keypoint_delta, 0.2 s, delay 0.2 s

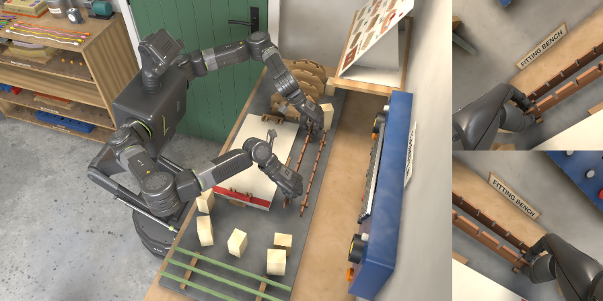R 134 998 653, 1 100 0, 93 -1 -37, 2, tips 15 36 124, 24 52 126, 6 53 124, -10 40 60, -21 39 54. L 242 997 919, 1 100 0, -93 1 37, 2, tips 15 -38 124, 23 -54 126, 7 -55 125, -10 -40 60, -21 -40 54. Base. Camera 1071, -6 76 65, 100 8 0

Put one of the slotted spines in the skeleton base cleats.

R444468522505500500497500503t501512496i499496497m500498499r500500499l500501498 L444464522503501501495501504t501488496i499505498m499505497r500499498l500498497 B500500500
